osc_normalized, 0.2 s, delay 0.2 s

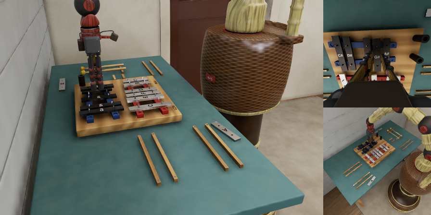R 674 -94 97, 0 0 -100, -25 -97 0, 24. Base. Camera 968 864 488, -46 -76 -46, -85 52 -1

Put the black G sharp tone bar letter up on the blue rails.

[0.004, 0.002, -0.024, 0.000, 0.000, 0.000, 0.77, 0.000, 0.000, 0.000]
